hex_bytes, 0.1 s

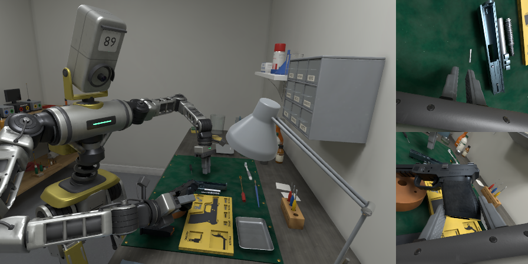R -27 409 650, 65 23 72, 60 -73 -31, 57. L 56 466 1018, 9 98 -17, -59 -8 -80, 15. Base. Camera 1401, 1 27 96, 100 -4 0

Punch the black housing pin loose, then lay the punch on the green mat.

8008008008008008009308798537FE85E74E74BDE2800800800
